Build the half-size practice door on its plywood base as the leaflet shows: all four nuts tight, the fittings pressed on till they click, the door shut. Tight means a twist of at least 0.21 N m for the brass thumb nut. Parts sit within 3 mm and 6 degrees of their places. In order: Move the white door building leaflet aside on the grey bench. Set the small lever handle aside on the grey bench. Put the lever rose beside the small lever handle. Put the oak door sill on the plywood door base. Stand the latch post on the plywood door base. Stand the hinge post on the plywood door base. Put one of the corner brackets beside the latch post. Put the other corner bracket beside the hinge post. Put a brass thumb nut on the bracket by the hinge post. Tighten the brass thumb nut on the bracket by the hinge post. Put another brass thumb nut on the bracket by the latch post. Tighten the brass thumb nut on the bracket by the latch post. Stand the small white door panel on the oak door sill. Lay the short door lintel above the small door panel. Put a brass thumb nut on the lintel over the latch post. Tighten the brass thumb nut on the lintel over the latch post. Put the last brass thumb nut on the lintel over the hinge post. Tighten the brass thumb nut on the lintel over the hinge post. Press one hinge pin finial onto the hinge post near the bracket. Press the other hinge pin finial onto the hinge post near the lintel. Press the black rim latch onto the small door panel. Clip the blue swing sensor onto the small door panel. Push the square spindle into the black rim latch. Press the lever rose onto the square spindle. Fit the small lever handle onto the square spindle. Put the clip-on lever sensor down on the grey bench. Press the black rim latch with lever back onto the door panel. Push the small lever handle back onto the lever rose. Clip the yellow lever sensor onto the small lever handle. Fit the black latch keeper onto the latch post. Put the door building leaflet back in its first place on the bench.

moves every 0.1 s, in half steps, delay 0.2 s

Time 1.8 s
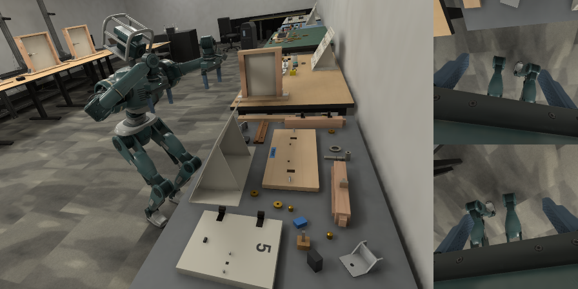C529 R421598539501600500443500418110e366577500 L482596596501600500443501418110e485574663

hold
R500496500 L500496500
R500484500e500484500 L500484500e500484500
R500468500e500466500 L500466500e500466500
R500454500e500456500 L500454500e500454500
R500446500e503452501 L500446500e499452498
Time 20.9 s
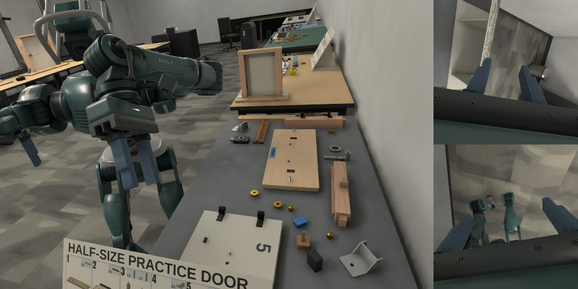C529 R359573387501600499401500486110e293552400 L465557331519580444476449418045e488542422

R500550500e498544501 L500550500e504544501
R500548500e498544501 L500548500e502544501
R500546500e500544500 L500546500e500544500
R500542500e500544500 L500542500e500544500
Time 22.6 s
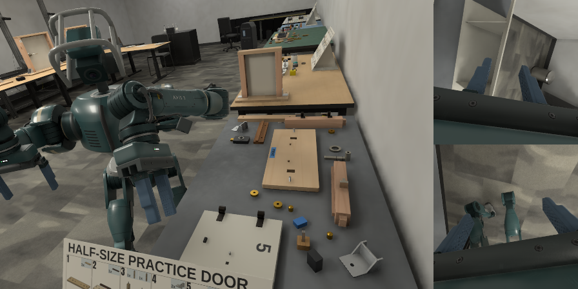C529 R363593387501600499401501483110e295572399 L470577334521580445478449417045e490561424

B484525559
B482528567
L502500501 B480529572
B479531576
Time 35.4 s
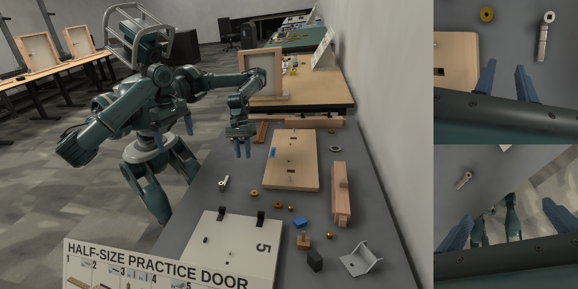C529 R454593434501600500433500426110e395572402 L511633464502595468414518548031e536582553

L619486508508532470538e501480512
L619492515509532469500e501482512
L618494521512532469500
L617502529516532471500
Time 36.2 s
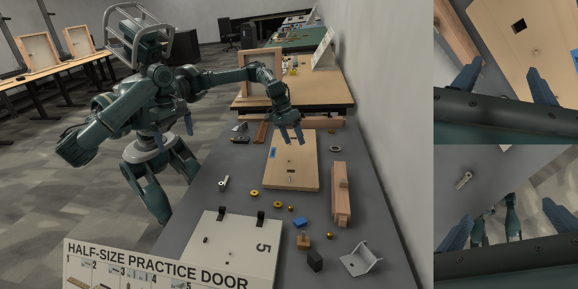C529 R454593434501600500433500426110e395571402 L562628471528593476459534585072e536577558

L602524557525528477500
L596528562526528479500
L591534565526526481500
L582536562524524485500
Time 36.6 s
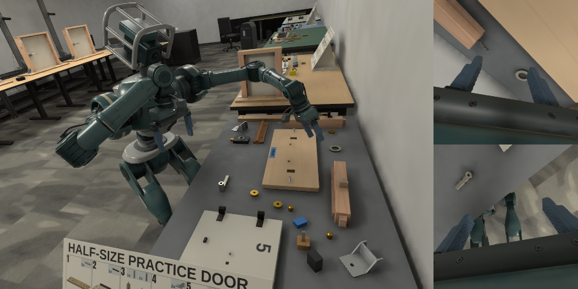C529 R454593434501600500433500426110e395572402 L585632482540591485485523596072e536577560

L567534555522520486500
L549526541517514490500
L531518527511510495500
L514508512505506497500
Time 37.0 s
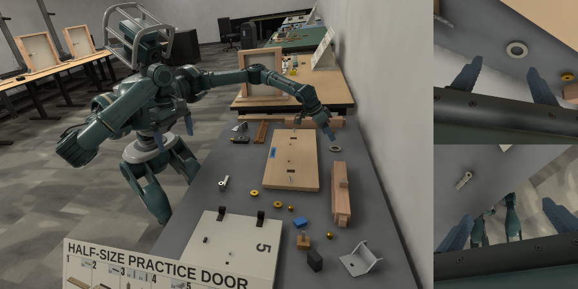C529 R454593434501600500433500426110e395572402 L603639495548588494504505600072e536581561

L505502504
hold
hold
hold
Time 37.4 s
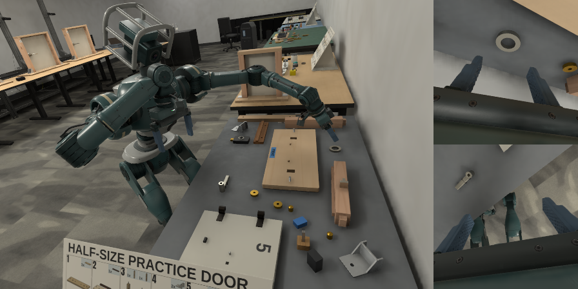C529 R454593434501600500433500426110e395572402 L607641499550587496509500600072e536582561

hold
L503512500
L504526499
L507540500500498500500e500514486
L509546499e499518481
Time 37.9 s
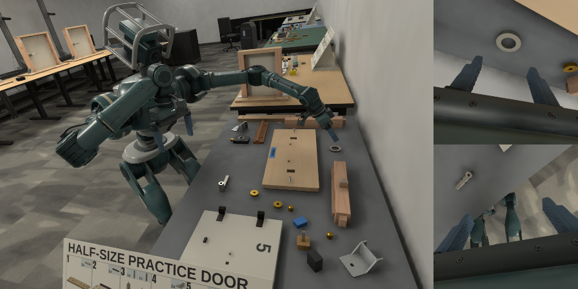C529 R454593434501600500433500426110e395572402 L607642499550587496509500600072e536582561

L509546499e499522481
L510544500e497520482
L507536500
L507526500
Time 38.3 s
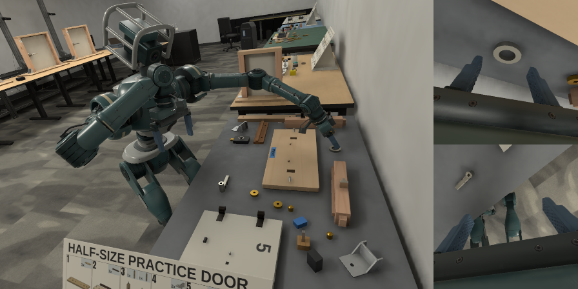C529 R454593434501600500433500426110e395572402 L609651499550587496508500600072e536586557

L504514499
hold
hold
L500500500500500500460
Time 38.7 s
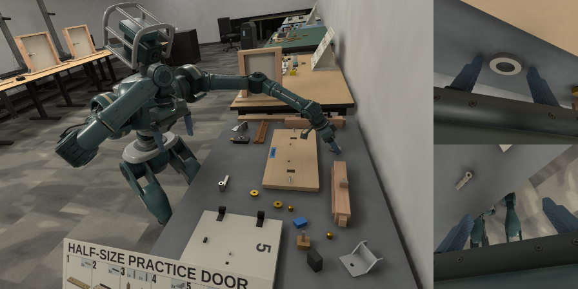C529 R454593434501600500433500426110e395571402 L611657499550587496508500600072e535589555

L500500500500500500460
L500500500500500500460
L500500500500500500460
L500500500500500500460
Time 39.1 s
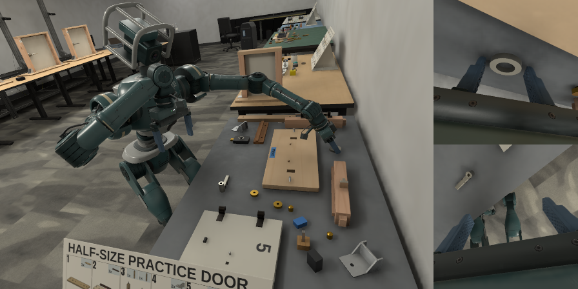C529 R454593434501600500433500426110e395571402 L611657499550587496508500600056e535589555

L500500500500500500490
L500500500500500500490
L500500500500500500490
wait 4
L500484500
L500466500
L500448500
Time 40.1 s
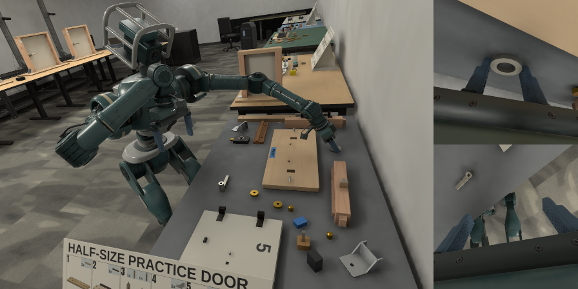C529 R454593434501600500433500426110e395571402 L611657499550587496508500600047e535589555

L500440500
L500446500
L500462500
L500482500
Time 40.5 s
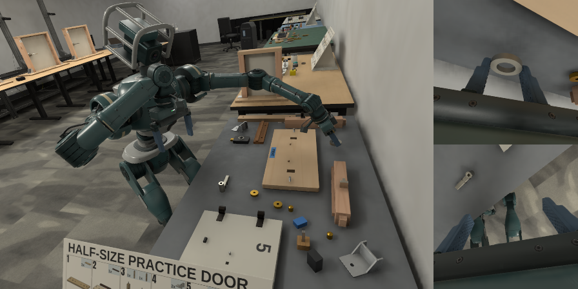C529 R454593434501600500433500426110e395571402 L610647499550586496508500600047e536585557

hold
hold
L487490489491488504500
L472480478481476508500
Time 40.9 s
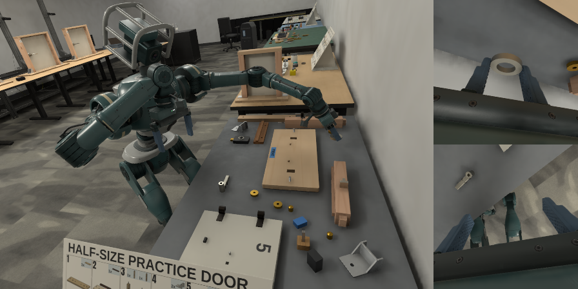C529 R454593434501600500433500426110e395571402 L610642499550587496508500600047e536583558

L457468467473464514500
Re500502500 L445464461465454520500e501482504
L432464453460442526500e499484506
L419468449457430533500e498488504
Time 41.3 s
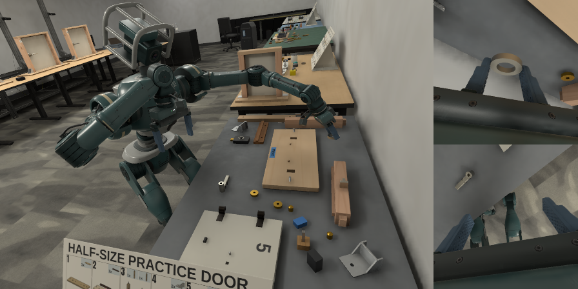C529 R454593434501600500433500426110e395571402 L605638494546589493491512599047e536581558

L405470447458420540500e498488501
L395474450461414545500
L387480456466408549500
L383486461471406553500
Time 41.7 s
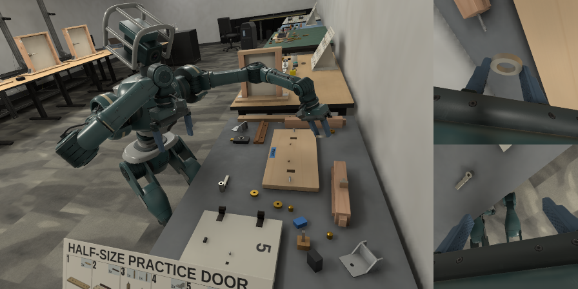C529 R454593434501600500433500426110e395572402 L588631484531594483441533574047e536578559

L379494469481406556500
L376498475489404557500e500506500
L376504481498404558500e502504499
L376508488505404558500e501508502
